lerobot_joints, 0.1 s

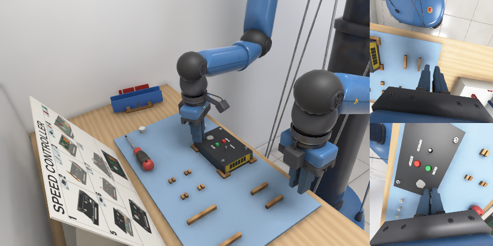R joints -17 5 100 0 -105 75, 446 -101 57, 0 0 -100, 85 53 0, 8. L joints -1 -5 118 0 -113 0, 391 213 95, 0 0 -100, 1 100 0, 12. Torso joints 730. Camera 773 460 566, -37 -73 -57, -85 52 -10
{"right_j1.pos": -17.4, "right_j2.pos": 4.9, "right_j3.pos": 99.7, "right_j4.pos": 0.0, "right_j5.pos": -104.9, "right_j6.pos": 75.2, "right_grip.pos": 9, "left_j1.pos": -0.6, "left_j2.pos": -5.2, "left_j3.pos": 118.1, "left_j4.pos": -0.1, "left_j5.pos": -112.9, "left_j6.pos": 0.1, "left_grip.pos": 13, "t1.pos": 729.7}

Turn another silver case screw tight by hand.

{"right_j1.pos": -17.4, "right_j2.pos": 5.0, "right_j3.pos": 99.5, "right_j4.pos": 0.1, "right_j5.pos": -104.7, "right_j6.pos": 102.7, "right_grip.pos": 5, "left_j1.pos": -0.5, "left_j2.pos": -5.1, "left_j3.pos": 118.0, "left_j4.pos": -0.1, "left_j5.pos": -112.9, "left_j6.pos": 0.1, "left_grip.pos": 13, "t1.pos": 729.6}
